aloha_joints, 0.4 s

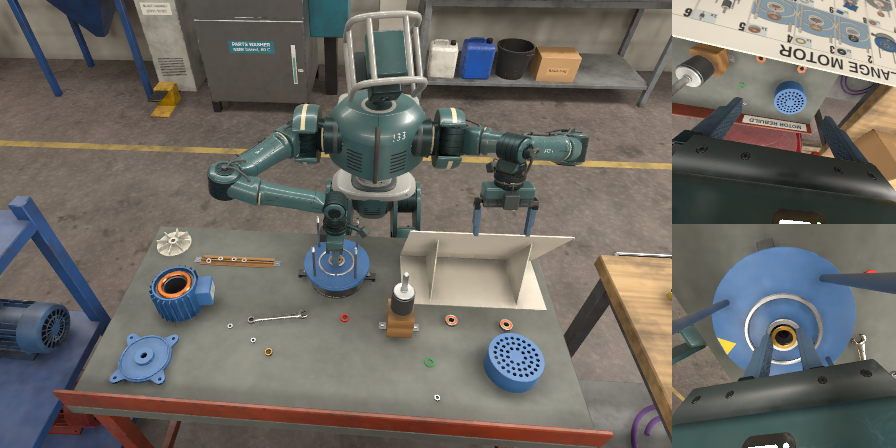R joints 94 37 -104 128 -94 79 1, 322 -106 855, 0 0 -100, 100 0 0, 33. L joints 116 66 -85 114 98 -104 48, 414 308 1086, 27 6 -96, 0 100 6, 110. Torso joints 331. Base. Camera 1195 -22 1839, -72 -7 -69, -8 100 -1
[2.021, 1.160, -1.480, 1.998, 1.709, -1.816, 0.839, 1.00, 1.641, 0.649, -1.807, 2.239, -1.645, 1.384, 0.022, 0.30, 0.331, 0.000, 0.000, 0.000]

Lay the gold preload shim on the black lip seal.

[2.021, 1.160, -1.480, 1.999, 1.709, -1.815, 0.839, 1.00, 1.638, 0.651, -1.810, 2.240, -1.650, 1.379, 0.022, 0.44, 0.331, 0.000, 0.000, 0.000]
